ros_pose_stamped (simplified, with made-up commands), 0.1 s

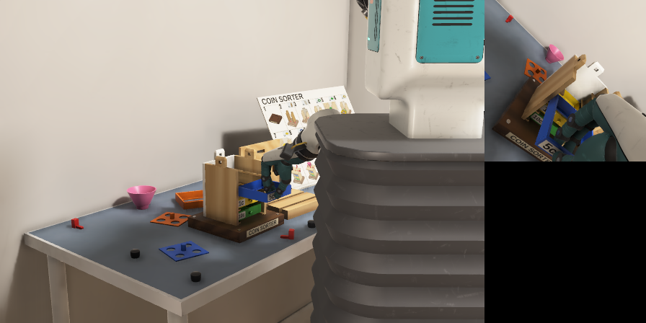R 204 -369 118, 8 -26 -96, 73 -64 24, 0, tips 15 38 124, 24 52 125, 6 53 125, -10 43 56, -22 42 51. Base. Camera 256 935 516, 2 -97 -24, -100 -1 -1
pose: {position: {x: 0.2039, y: -0.3687, z: 0.1176}, orientation: {x: 0.906, y: 0.400, z: -0.013, w: 0.137}}
gripper: {position: 0.0000}
thumb: {thumb_x: 0.0148, thumb_y: 0.0378, thumb_z: 0.1238}
index: {index_x: 0.0240, index_y: 0.0519, index_z: 0.1253}
middle: {middle_x: 0.0060, middle_y: 0.0531, middle_z: 0.1253}
ring: {ring_x: -0.0102, ring_y: 0.0431, ring_z: 0.0559}
little: {little_x: -0.0219, little_y: 0.0415, little_z: 0.0506}
base: {forward: 0.0000, left: 0.0000, turn_left: 0.000}

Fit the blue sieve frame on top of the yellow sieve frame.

pose: {position: {x: 0.2230, y: -0.3847, z: 0.1165}, orientation: {x: 0.906, y: 0.400, z: -0.014, w: 0.137}}
gripper: {position: 0.0004}
thumb: {thumb_x: 0.0160, thumb_y: 0.0479, thumb_z: 0.1203}
index: {index_x: 0.0220, index_y: 0.0463, index_z: 0.1233}
middle: {middle_x: 0.0056, middle_y: 0.0472, middle_z: 0.1223}
ring: {ring_x: -0.0106, ring_y: 0.0426, ring_z: 0.0556}
little: {little_x: -0.0212, little_y: 0.0407, little_z: 0.0513}
base: {forward: -0.0001, left: -0.0001, turn_left: 0.000}
